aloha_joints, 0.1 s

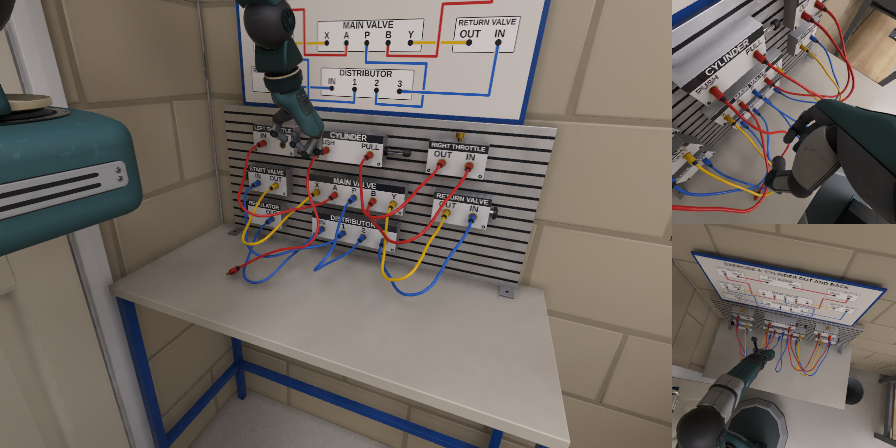R joints 1 25 126 8 83, 537 28 315, 22 59 -77, 29 -80 -53, 13, tips 17 27 107, 17 66 108, 7 43 74. Torso joints 787. Camera -59 -391 466, 81 43 -39, 47 -88 2
[0.016, 0.439, 2.193, 0.147, 1.448, 0.13, 0.017, 0.027, 0.107, 0.017, 0.066, 0.108, 0.007, 0.043, 0.074, 0.787]

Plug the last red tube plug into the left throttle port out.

[-0.005, 0.410, 2.297, 0.049, 1.313, 0.13, 0.017, 0.027, 0.107, 0.018, 0.066, 0.108, 0.007, 0.044, 0.073, 0.787]
